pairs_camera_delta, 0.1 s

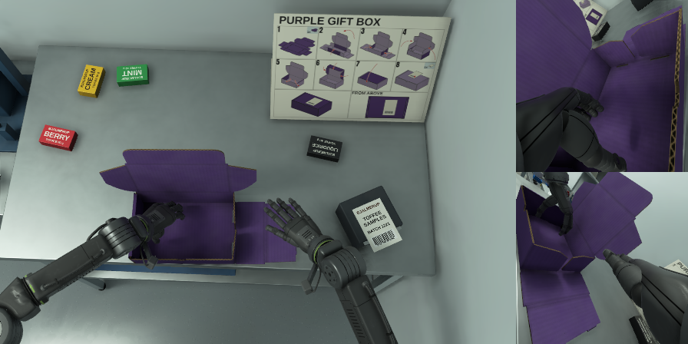R 73 147 1227, -17 14 98, -61 -79 1, 25, tips 47 87 63, 23 120 81, 4 129 85, -15 119 86, -34 103 72. L -219 138 1301, 0 34 94, -65 71 -26, 70, tips 12 2 104, 17 -80 105, 4 -80 105, -11 -81 102, -23 -80 90. Base. Camera 2160, 1 -34 -94

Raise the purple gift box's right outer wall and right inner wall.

R: position x=+0 y=+0 z=+0 grip=+1 thumb thumb_x=-1 thumb_y=+0 thumb_z=-1 index index_x=+0 index_y=+1 index_z=+0 middle middle_x=+0 middle_y=+0 middle_z=+0 ring ring_x=+0 ring_y=+2 ring_z=-3 little little_x=+0 little_y=-1 little_z=+1 | L: position x=-1 y=+11 z=+30 rotation rx=+0.1 ry=+0.0 rz=+0.0 grip=+1 thumb thumb_x=+0 thumb_y=+0 thumb_z=+0 index index_x=+0 index_y=+0 index_z=+0 middle middle_x=+0 middle_y=+0 middle_z=+0 ring ring_x=+0 ring_y=+0 ring_z=+0 little little_x=+0 little_y=-1 little_z=+0 | base forward=+0 left=+0 turn_left=+0.0
